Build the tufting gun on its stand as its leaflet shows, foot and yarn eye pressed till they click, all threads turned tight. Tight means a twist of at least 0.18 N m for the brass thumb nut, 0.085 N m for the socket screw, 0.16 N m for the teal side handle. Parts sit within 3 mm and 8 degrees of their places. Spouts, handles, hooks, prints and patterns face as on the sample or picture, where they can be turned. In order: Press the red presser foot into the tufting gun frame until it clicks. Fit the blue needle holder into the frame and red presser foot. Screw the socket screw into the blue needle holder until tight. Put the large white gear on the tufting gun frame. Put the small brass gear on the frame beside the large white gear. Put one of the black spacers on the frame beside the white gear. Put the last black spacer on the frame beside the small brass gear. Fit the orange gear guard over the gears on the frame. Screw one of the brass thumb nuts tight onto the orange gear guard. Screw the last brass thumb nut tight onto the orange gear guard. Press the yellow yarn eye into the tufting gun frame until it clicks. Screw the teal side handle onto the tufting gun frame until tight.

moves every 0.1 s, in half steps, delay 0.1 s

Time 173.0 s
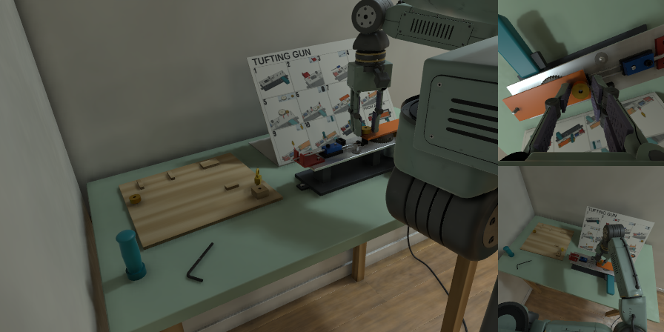C527 R562584455499600500402499482033e625540392

R500498500502386500500
R500498500500388500500e500498500
R500502502500386500500e498490498
R500500500500384500500
R500500500500386500500e500500500
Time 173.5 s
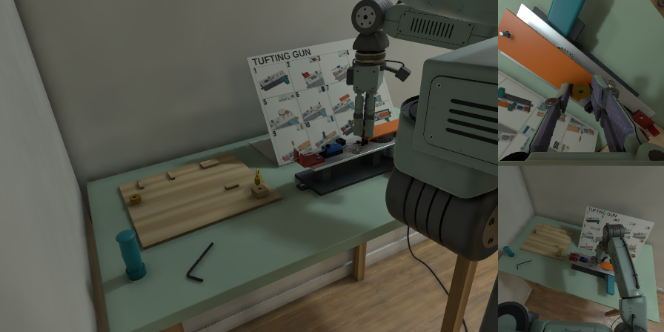C527 R563584455500600500465500406033e625539391

R500500500500388500500e500492498
R500500500500386500500e502504500
R498500500500386500500e500494498
R500500500502386500500e500494498
R500498500502384500500e500506502
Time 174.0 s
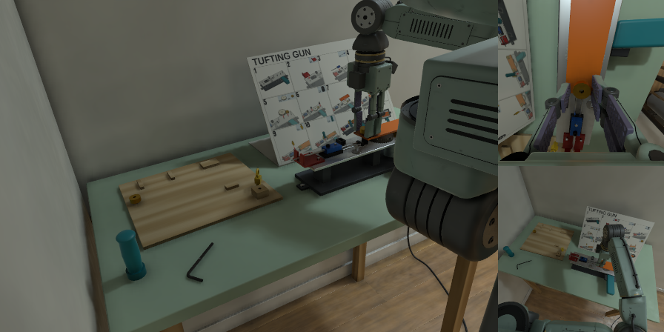C527 R562584455500600500562500421033e624539392

R500500500500386500500e500500500
R500502500500386500500e500494498
R502500500500386500500
R500500500500390500500e501520506
R500500500500410500500
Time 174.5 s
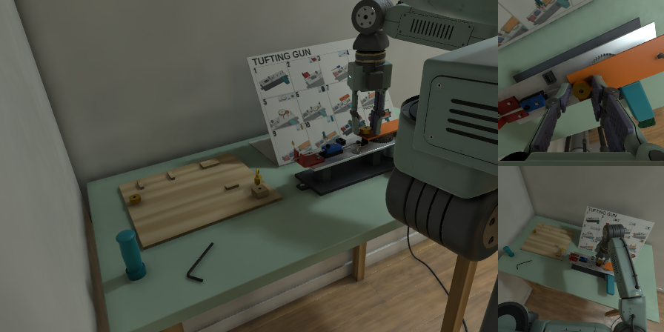C527 R563584455500600500599500513033e625540392

R500500498500432500467
R500500500500460500500
R500500500500480500500
hold
hold
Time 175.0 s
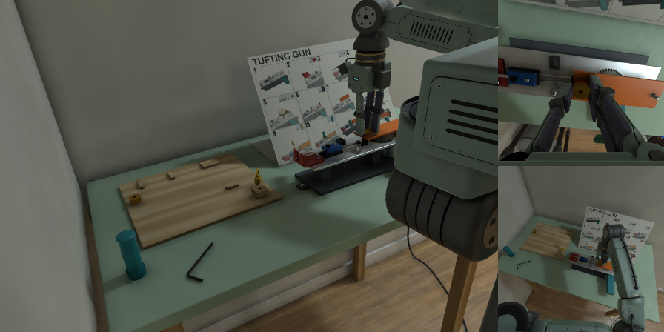C527 R563584455500600500584500554025e625544393

hold
hold
hold
R498500500500524500500e500490498
R498500500500550500500
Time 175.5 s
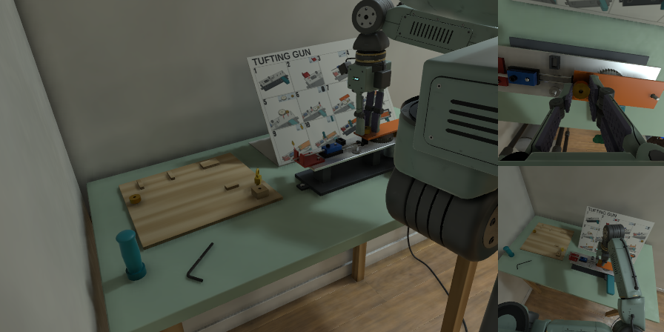C527 R563584455500600500585500553024e625544393

R498500500500580500500e499478494
R498500500500600500500e499474492
R498500500500612500500e498468490
R498500500500614500500
R498500500500614500500e496470491
